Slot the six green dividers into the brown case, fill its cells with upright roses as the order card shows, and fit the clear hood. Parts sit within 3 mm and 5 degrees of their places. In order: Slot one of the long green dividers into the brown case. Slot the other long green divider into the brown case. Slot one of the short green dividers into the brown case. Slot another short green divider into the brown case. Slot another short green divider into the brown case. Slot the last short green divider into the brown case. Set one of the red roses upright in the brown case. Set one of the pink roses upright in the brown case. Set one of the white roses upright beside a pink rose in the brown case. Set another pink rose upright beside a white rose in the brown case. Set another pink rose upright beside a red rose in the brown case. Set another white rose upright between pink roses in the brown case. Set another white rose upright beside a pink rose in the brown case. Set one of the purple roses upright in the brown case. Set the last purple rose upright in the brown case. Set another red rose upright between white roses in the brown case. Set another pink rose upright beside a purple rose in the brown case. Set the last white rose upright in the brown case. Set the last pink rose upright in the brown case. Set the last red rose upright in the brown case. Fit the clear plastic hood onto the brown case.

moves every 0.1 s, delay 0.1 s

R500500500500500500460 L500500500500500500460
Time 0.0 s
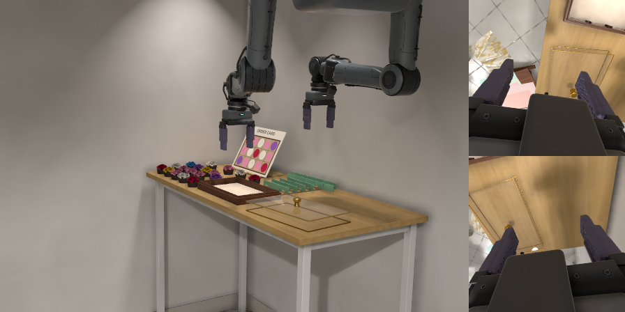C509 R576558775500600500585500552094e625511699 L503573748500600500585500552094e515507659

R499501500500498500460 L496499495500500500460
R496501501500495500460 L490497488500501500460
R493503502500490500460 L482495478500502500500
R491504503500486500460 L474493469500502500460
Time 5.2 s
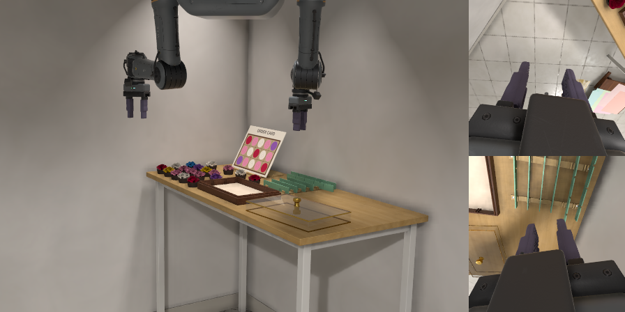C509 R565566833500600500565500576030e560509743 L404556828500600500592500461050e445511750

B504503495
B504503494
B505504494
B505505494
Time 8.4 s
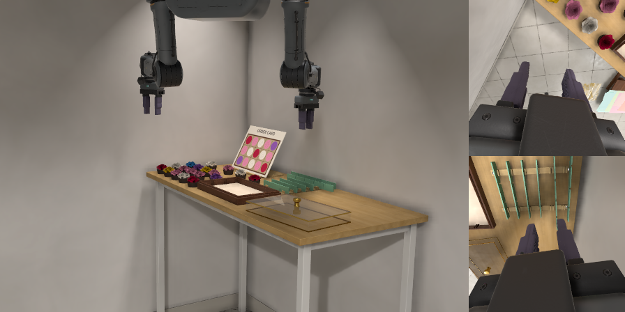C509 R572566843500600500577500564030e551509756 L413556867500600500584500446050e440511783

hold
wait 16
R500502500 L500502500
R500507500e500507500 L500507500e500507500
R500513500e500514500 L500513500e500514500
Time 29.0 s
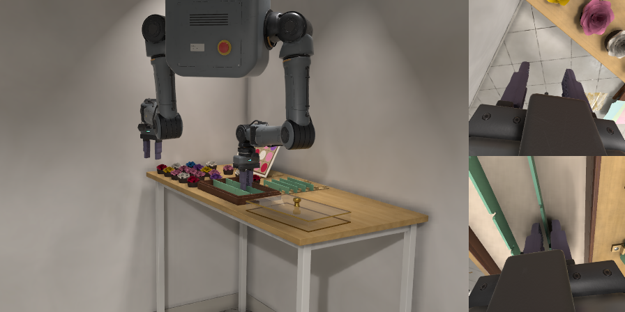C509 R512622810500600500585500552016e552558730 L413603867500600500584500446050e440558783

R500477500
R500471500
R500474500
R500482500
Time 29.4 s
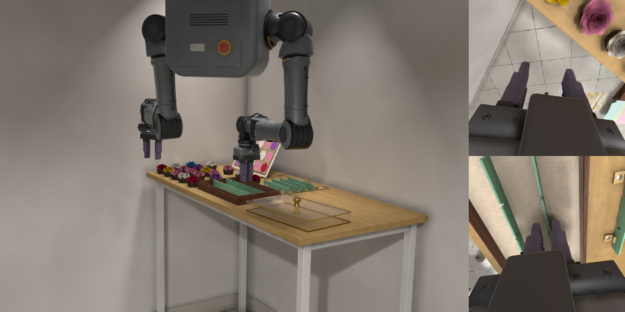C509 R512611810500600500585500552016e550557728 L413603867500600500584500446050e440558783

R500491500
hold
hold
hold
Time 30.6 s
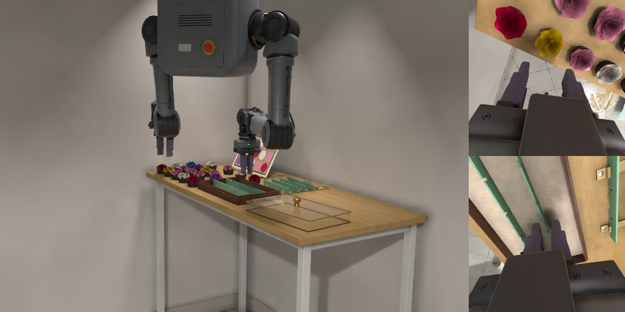C509 R513607814500600500593500537016e535557726 L425603888500600500573500432050e437558799

hold
hold
hold
hold
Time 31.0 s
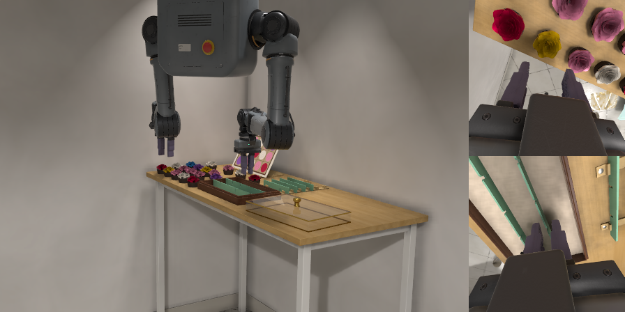C509 R513608813500600500593500537016e535557726 L425603887500600500574500432050e437558798

hold
R510502503500498500514
R521504507500497500500
R534507511500495500500
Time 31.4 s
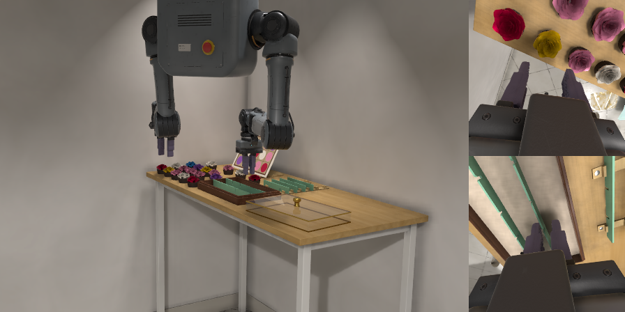C509 R516608814500600500592500539016e535557726 L425603887500600500574500432050e437558798

R543509514500493500500
R543509514500493500500
R538508513500493500500
R529506510501495500500
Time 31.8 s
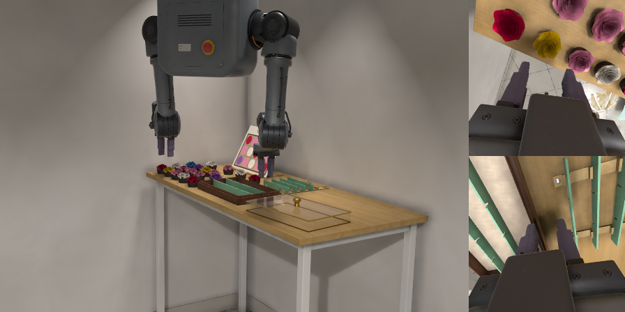C509 R534612820500600500588501548030e532558730 L425603887500600500574500432050e437558798

R520504507501497499500
R512503504500498499500
R508501502
hold
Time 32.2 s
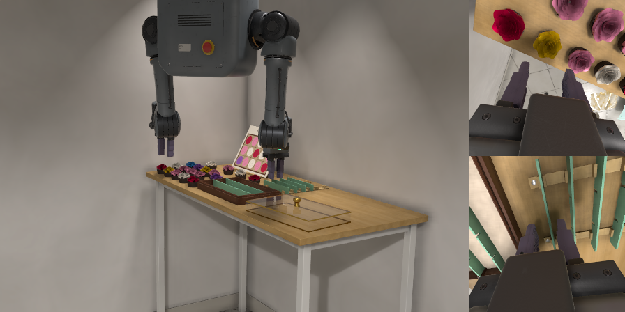C509 R542614823500600500586500552030e533558734 L425603887500600500574500432050e437558798

R501500500
hold
hold
R500509500500500500488
R500518501
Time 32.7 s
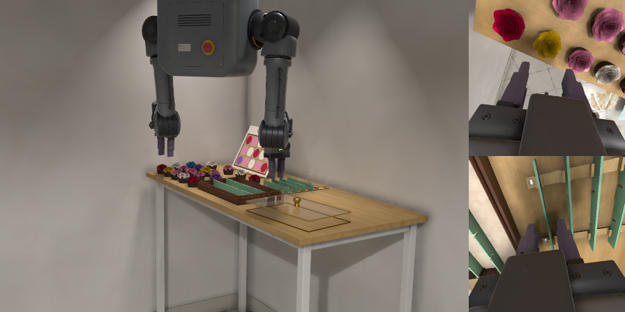C509 R542614823500600500586500552030e533558734 L425603887500600500574500432050e437558798

R500520501
R499518500
R499511499
hold
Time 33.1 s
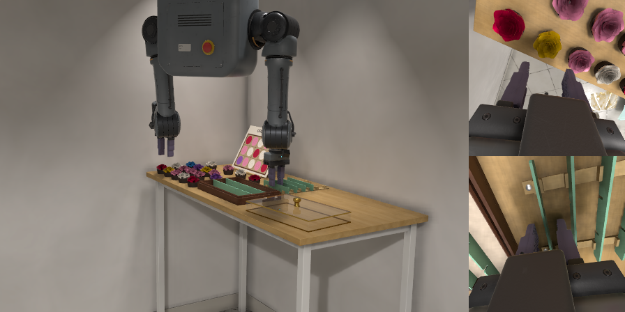C509 R542622823500600500586500552030e536558734 L425603887500600500574500432050e437558798

hold
hold
R500500500500500500478
hold
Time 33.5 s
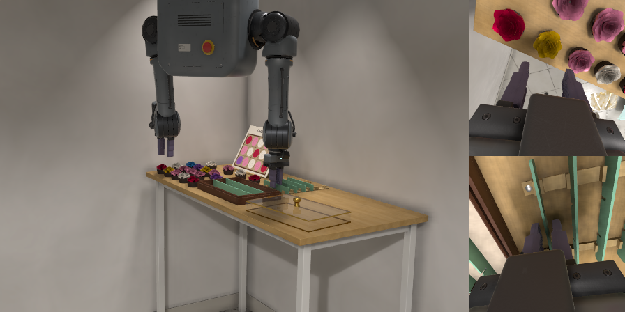C509 R542623823500600500586500552011e536558734 L425603887500600500574500432050e437558798

hold
hold
hold
R500489500
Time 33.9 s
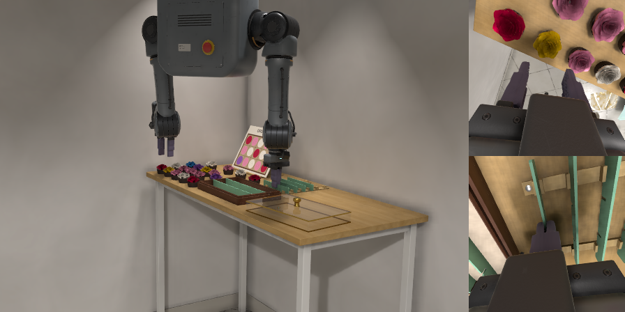C509 R542623823500600500586500552002e536558734 L425603887500600500574500432050e437558798

R499478500
R495472501500504500500
R490471501500509500500
R485481502499514500500
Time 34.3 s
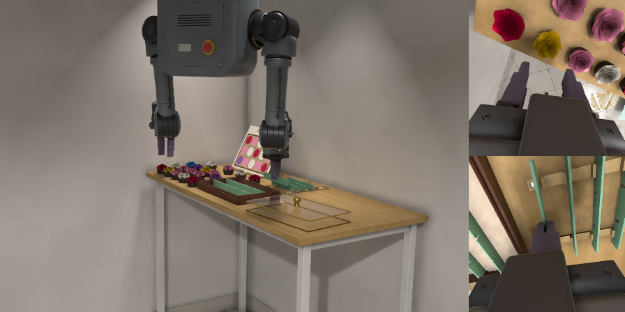C509 R541613824500600501588500548002e533558734 L425603887500600500574500432050e437558798

R481494502499517500500
R480500502500518500500
R480501502500519500500
R479500502500519500500
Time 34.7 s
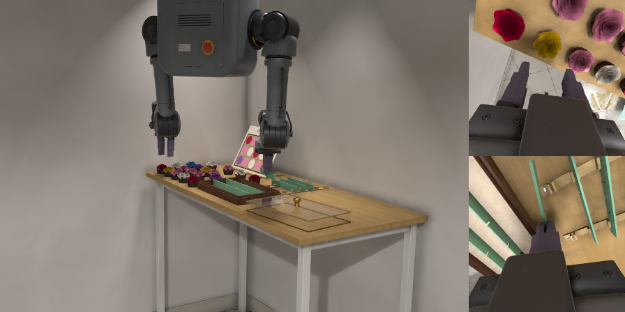C509 R532610824500600500597500523002e534558734 L425603887500600500574500432050e437558798

R479500502500519501500
R479500501500519501500
R479500502500519500500
R480500502500518500500
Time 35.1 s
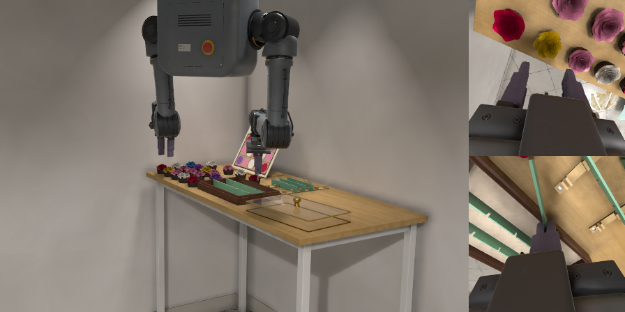C509 R523610825500600500600500494002e535558735 L425603887500600500574500432050e437558798

R480500502500518500500
R479500502501519500500
R479500502501519500500
R479500502500519500500
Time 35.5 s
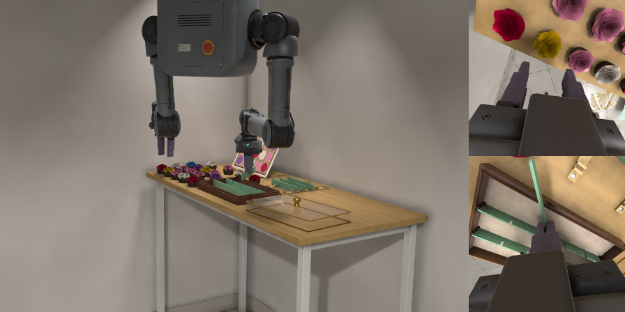C509 R513610826500600501592500462002e537558738 L425603887500600500574500432050e437558798

R479500502500519500500
R479500502500519501500
R479500502500518501500
R480500502500518500500
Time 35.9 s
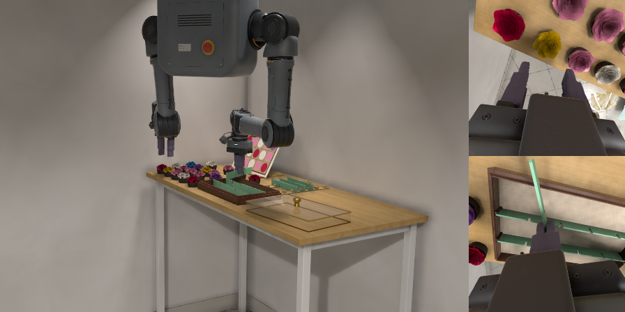C509 R504610826500600500579500439002e537558741 L425603887500600500574500432050e437558798

R480500502500519500500
R481500502500517500500
R484500501500514500500
R489503501500511500500
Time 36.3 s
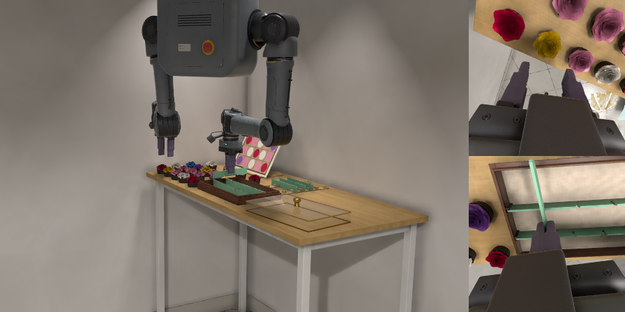C509 R496610827500600500560500420002e535558746 L425603887500600500574500432050e437558798

R492506501500508500500
R496508500
R498507500
hold
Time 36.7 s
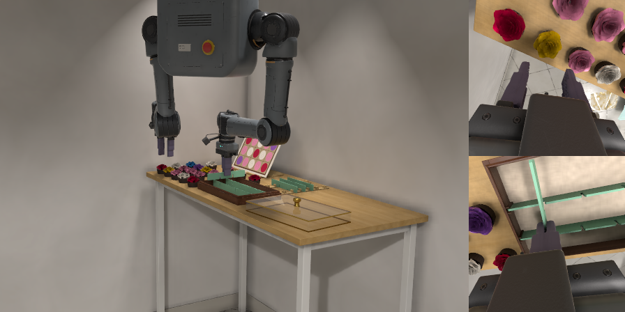C509 R493613827500600500552500415002e533557748 L425603887500600500574500432050e437558798

hold
hold
R501506500
R501512501500501500500
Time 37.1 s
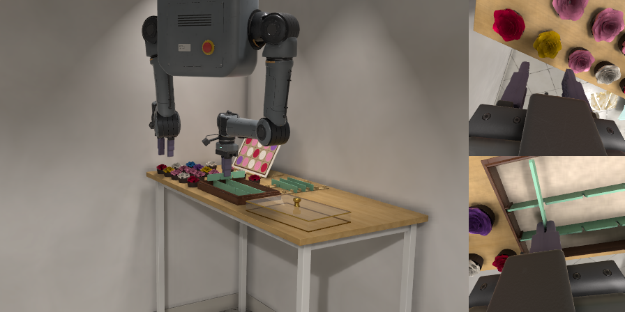C509 R493613827500600500552500415002e533557748 L425603887500600500574500432050e437558798

R500514501
R500514500
R500514500
R500512500
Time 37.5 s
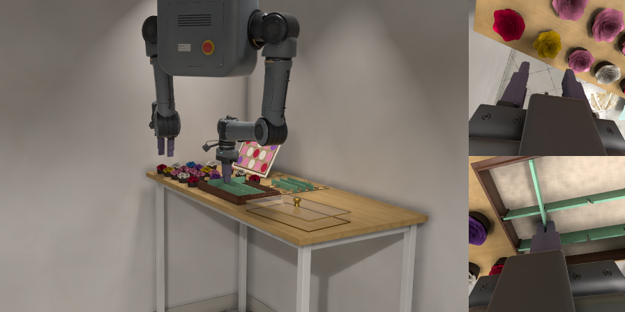C509 R493620828500600500552500414002e531557747 L425603887500600500574500432050e437558798

R500507500
hold
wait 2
R500502500499500500514
hold
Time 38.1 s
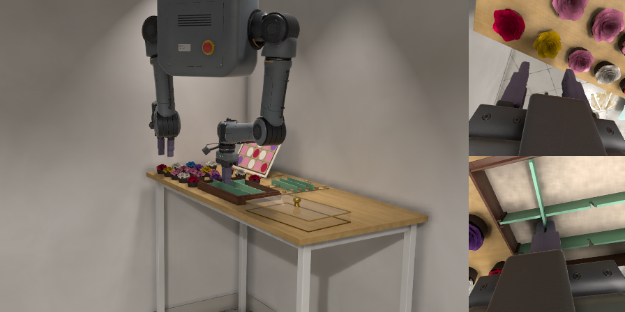C509 R493622828500600500552500414002e530557747 L425603887500600500574500432050e437558798

hold
hold
hold
hold
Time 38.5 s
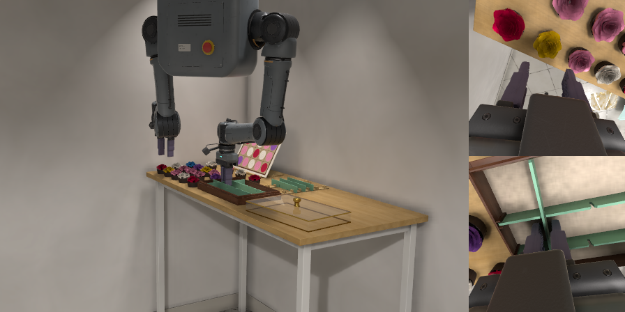C509 R493623828500600499552499414016e529557747 L425603887500600500574500432050e437558798

R501494500500500500514
R501484500
R504479500500503500500
R511479500500508500500
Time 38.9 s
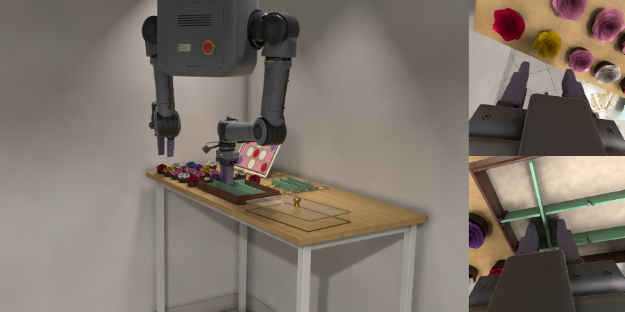C509 R493619828500600499552499414030e531557747 L425603887500600500574500432050e437558798

R517484500500513500500
R522494500500517500500
R523499500500518500500
R523501500500518500500
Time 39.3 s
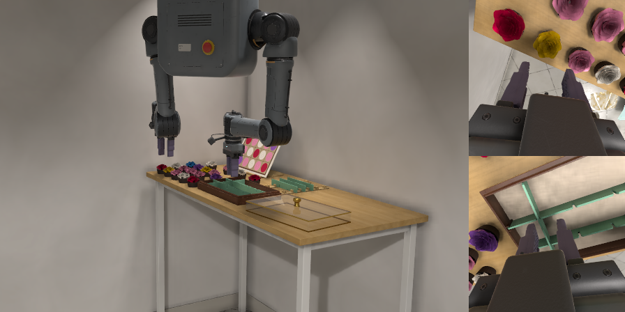C509 R500613828500600500535500406030e535558746 L425603887500600500574500432050e437558798

R524501500500519500500
R524501500500519500500
R523501500500518499500
R523501500500518499500
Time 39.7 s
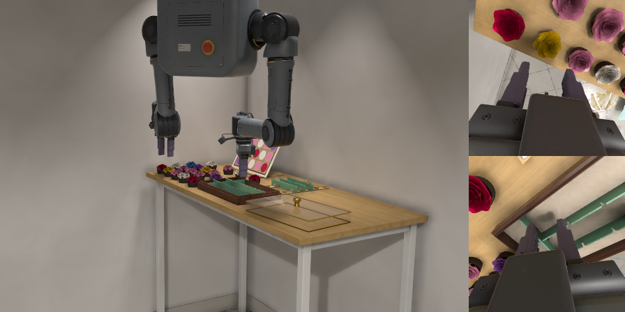C509 R511613828499600500507500400030e537558744 L425603887500600500574500432050e437558798

R524500501500519500500
R524500500500518500500
R524501500500518500500
R524501500500518500500
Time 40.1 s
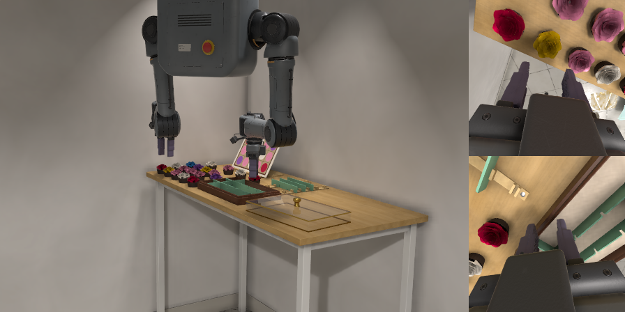C509 R521613828500600500478500402030e539558743 L425603887500600500574500432050e437558798

R523500500500518499500
R523500501500518499500
R524501501500519500500
R524501500500518500500
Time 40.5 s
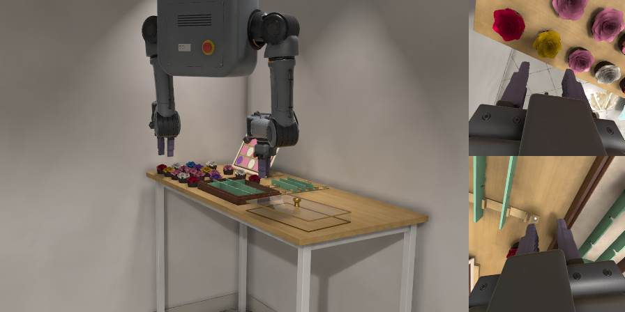C509 R532613828500600500452500413030e541558743 L425603887500600500574500432050e437558798

R523501499500518500500
R524500500500518500500
R522500501500517499500
R520500501500515499500
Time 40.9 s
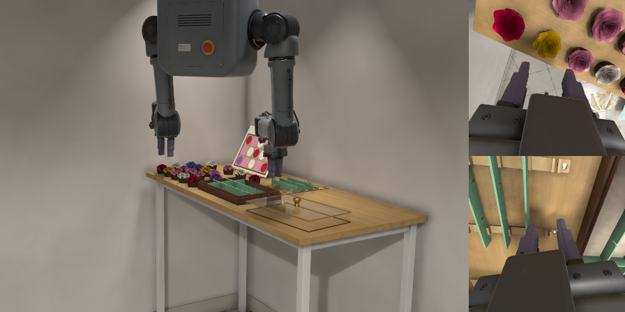C509 R542614828499600500429500430030e541558743 L425603887500600500574500432050e437558798

R516501500500512500500
R511501499500509500500
R507500500500506500500
R505500500500504500500
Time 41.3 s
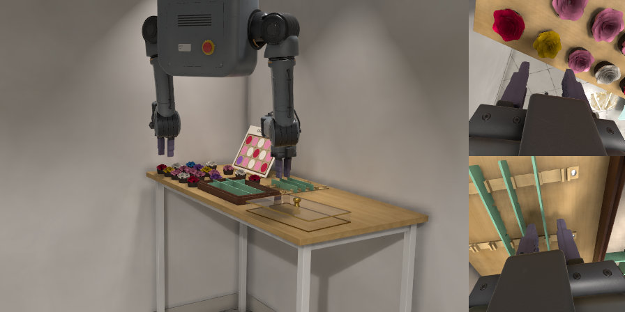C509 R550614828500600500417500445030e542558745 L425603887500600500574500432050e437558798

hold
R500500500
hold
hold
R500509500500500500488
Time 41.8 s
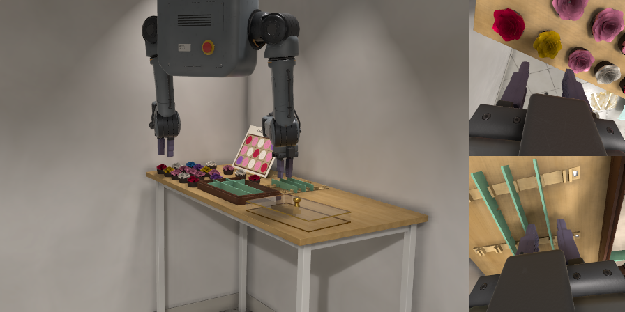C509 R551614828500600500415500448030e542557745 L425603887500600500574500432050e437558798

R500517499
R499520499
R500518499
R500511500
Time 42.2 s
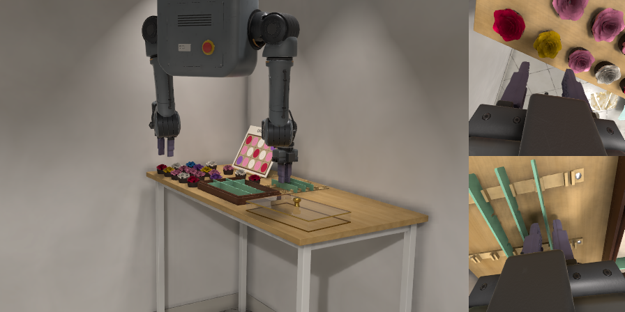C509 R551620828500600500415500448018e536558746 L425603887500600500574500432050e437558798

R500504500
hold
R500500500500500500482
hold
hold
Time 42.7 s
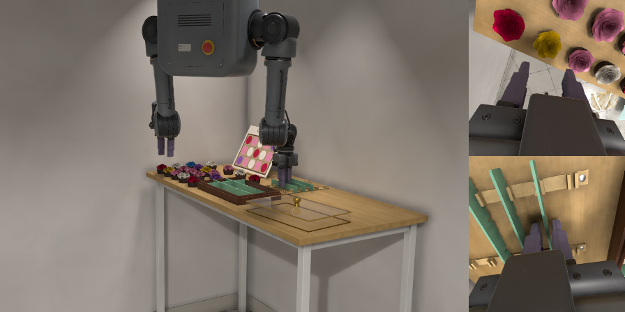C509 R551623828500600500415500448018e533558746 L425603887500600500574500432050e437558798

hold
hold
hold
hold
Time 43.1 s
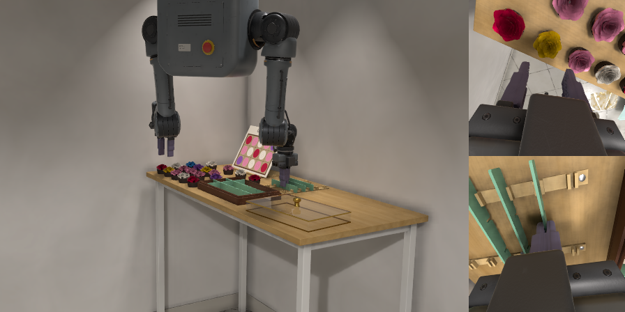C509 R551623828500600500415500448002e533558746 L425603887500600500574500432050e437558798

hold
R500489500
R500478499
R498471497500496500500
R494470493500491500500
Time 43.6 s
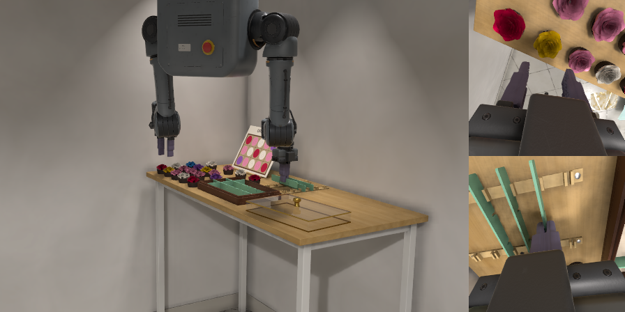C509 R551616828500600500415500447002e538558745 L425603887500600500574500432050e437558798

R489482488499486500500
R486495485499483500500
R484500484500481500500
R484500483500481501500
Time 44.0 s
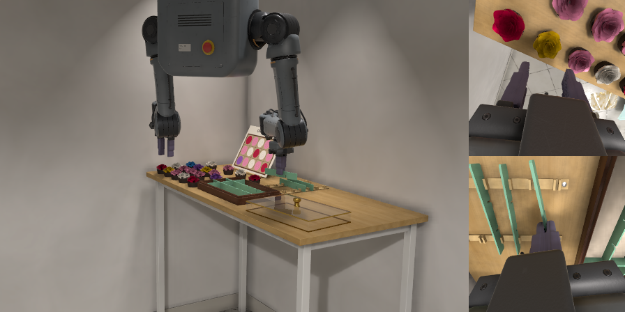C509 R546610822500600500429500429002e548557739 L425603887500600500574500432050e437558799

R486500484500481500500
R486500485500481500500
R485500484500481500500
R484500484500481500500
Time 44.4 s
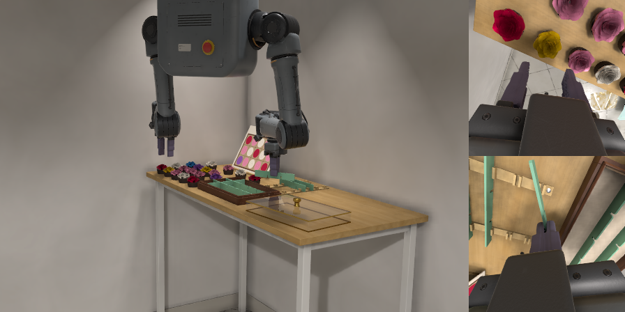C509 R539610815500600500453500412002e548557731 L425603887500600500574500432050e437558799

R486501484500482500500
R486500485500482501500
R485500484499481501500
R485500484500481500500
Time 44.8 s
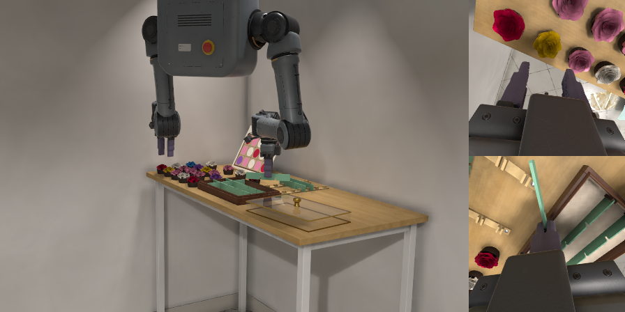C509 R533610808500600500480500402002e548556724 L425603887500600500574500432050e437558798

R485500484500481500500
R485500484500481500500
R485500484500481500500
R486500484500481500500
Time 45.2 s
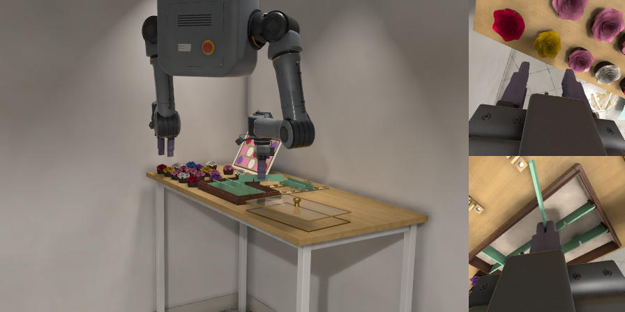C509 R526610801500600500510500401002e550555718 L425603887500600500574500432050e437558798

R486500484500482500500
R485500484500482501500
R486500486499483501500
R488501488500485500500
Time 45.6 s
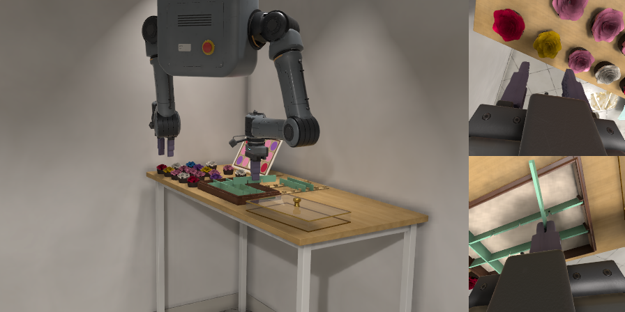C509 R520610793500600500538500407002e553553712 L425603887500600500574500432050e437558798

R492504492500489500500
R495507494500493500500
R496508496500497500500
R499507499
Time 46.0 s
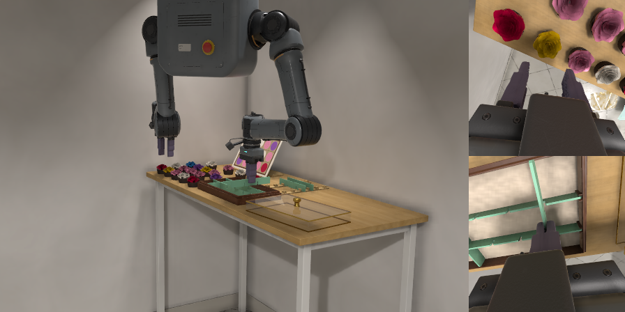C509 R516612790500600500551500414002e554552710 L425603887500600500574500432050e437558798

R500503500500499500500
R500501500
hold
hold
hold
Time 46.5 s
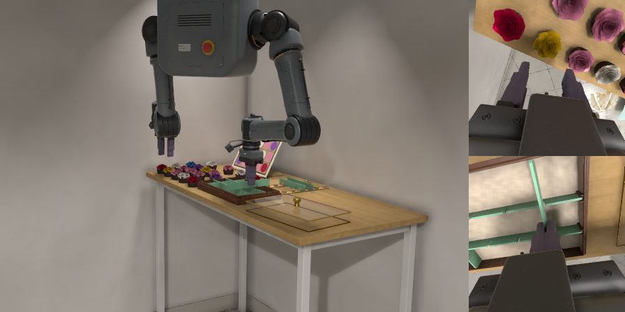C509 R516613790500600500552500415002e553552710 L425603887500600500574500432050e437558798

R500505500
R500511500
R500514500
R500514500500501500500
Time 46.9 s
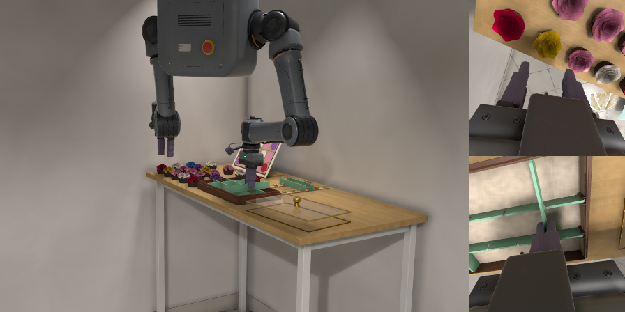C509 R516616790500600500552500415002e551552709 L425603887500600500574500432050e437558798

R500514500
R500512500
R500507500
hold
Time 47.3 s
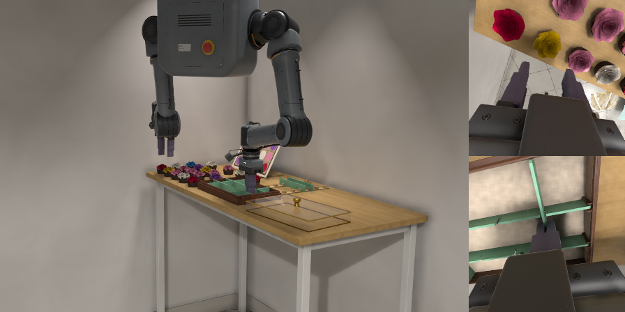C509 R516622790500600500552500414002e547552708 L425603887500600500574500432050e437558798

hold
R501501500500500500514
hold
hold
hold
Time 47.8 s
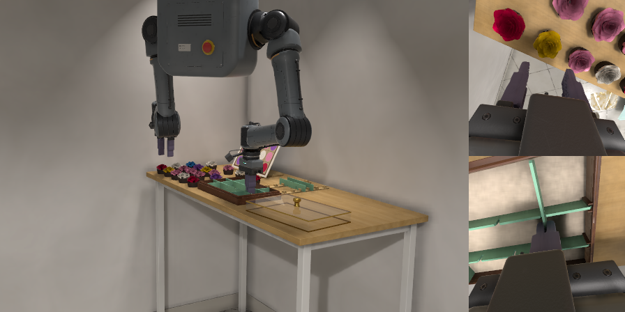C509 R516622790500600500551500414004e546552708 L425603887500600500574500432050e437558798

hold
hold
R499494500500500500514
R500484500
